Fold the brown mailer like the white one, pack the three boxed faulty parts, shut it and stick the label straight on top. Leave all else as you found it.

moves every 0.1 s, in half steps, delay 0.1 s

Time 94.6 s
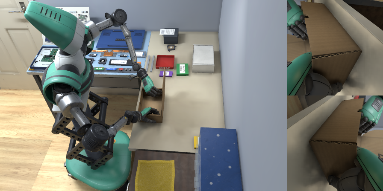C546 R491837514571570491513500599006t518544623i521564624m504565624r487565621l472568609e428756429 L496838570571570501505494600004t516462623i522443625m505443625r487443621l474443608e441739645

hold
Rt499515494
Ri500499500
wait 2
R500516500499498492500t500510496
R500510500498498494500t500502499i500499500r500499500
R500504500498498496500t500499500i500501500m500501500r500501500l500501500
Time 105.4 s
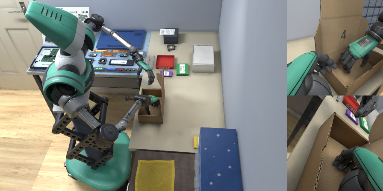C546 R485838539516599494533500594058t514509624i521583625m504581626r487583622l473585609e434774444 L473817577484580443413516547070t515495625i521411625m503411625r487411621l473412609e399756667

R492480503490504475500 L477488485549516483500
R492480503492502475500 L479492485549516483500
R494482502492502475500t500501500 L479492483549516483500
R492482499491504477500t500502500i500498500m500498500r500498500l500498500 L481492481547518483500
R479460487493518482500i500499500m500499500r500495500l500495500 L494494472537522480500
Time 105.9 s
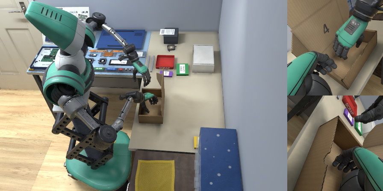C546 R484832539538591485536501593056t515511624i521582625m504582625r487583622l473585609e432777444 L467814574493599488424502565070t515496625i521411625m504410625r487410622l473412609e404758665

R464434468495534490500t500507500i500496500m500498500 L511500461523526479500
R461424451500544498500t500503500m500497500 L519504451515528481500
R464434442508546506500t500505500m500498500 L521504449513528483500
R472456432519542519500t499500500 L523504447511528483500
R481476423530538528500m500499500 L523506447511530481500
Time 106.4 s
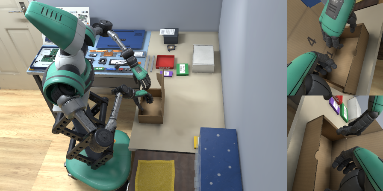C546 R475817527529593477565498576047t515517624i521578625m504579625r487578622l473580609e425775436 L472815563509599504442502581070t515496625i521411625m504410625r487410622l473412609e416769656

R485486417538538534500t500499500e433442424 L521506449511530481500
R485490417540538535500e427430425 L521506449511528481500
R485490417540536535500 L521506451511528481500
R485494419540536535500 L521508453511528483500
R500494430542530529500 L520520463507524488500
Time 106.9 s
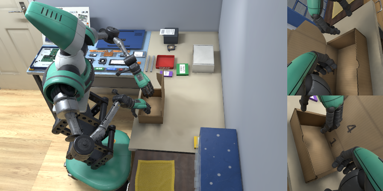C546 R470815508500600504585498553048t515516624i521578625m504578625r487578622l473580609e405757418 L478816552526596510462501593070t515496625i521411625m504410625r487410622l473412609e426775646

R520494445549524521500 L518540473502520498500
R531496454551522517500 L519552483498516504500
R533496458553522517500 L519554485498516506500
R531496460551520515500 L517550485498514506500
R530494462547518513500 L515546485498514506500
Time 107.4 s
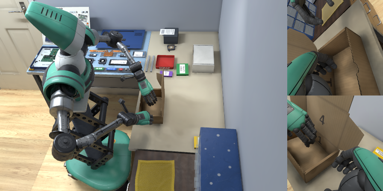C546 R476813496487587548595496532048t515516624i521578625m504578625r487578622l473580609e395747414 L483827546527596507479499598070t515496625i521411625m504410625r487410622l473412609e430778640

R528494466545518513500 L513542487498510506500
R528494468547518515500 L511534491498506506500
R534494470545518513500e500528504 L506528496500504506500
R549494479537516510500 L504524498499504508500
R565498492528510508500 L504524498499502510500
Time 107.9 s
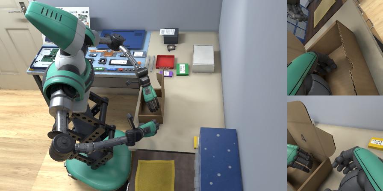C546 R486811488489558581599498514048t515516624i521578625m504578625r487578622l473580609e395752415 L486838543521598504486499599070t515496625i521411625m504410625r487410622l473412609e432780636

R579496511 L506520498497502514500
R576498531504502500500 L506516498497500520500
R548500557 L508516503498500526500i500498500
R518502565 L506516502498500528500i500497500
R503500544 L504516502499500518500e511496487
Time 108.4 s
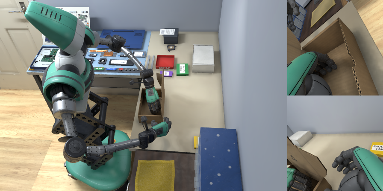C546 R500810497490553585599499512048t515516624i521578625m504578625r487578622l473580609e406764421 L487839542503600500487501599070t515496624i521413625m504410625r487410622l473412609e435780632

Li500496500e504498496
L498514504t499498500i500499500
Lm500499501
R492502499500500496500 Lt499497500i500501500
R468508502499500484500
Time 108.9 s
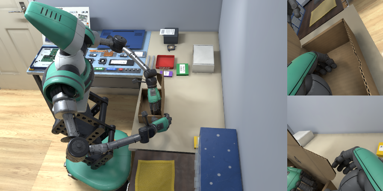C546 R499810499491553584599498512048t515516624i521578625m504578625r487578622l473580609e406764421 L487840542501600500487500599072t515497624i521410625m504411625r487410622l473412609e436780632

R444514504498500474500
R439514506498500474500 Lt499497500
R445514509499498480500 Lt499496500
R453514517i500496500 L498514504502500502500
R460514528e472518504 Lt499496500
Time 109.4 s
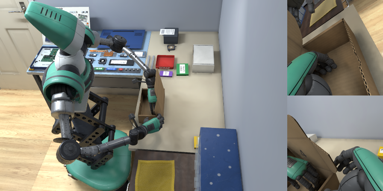C546 R486814501501555583597480512050t515516624i521583625m504578625r487578622l473580609e394765418 L487840542501600500487500599072t515497624i521410625m504410625r487410622l473412609e436780632

R465514542i500493500e482522507
R471514552500500500500i500492500e496520508 Lt498496500
R482508561i500492500 Lm501500502
R496502558 Lt498495501
R507500545 Lm501500502
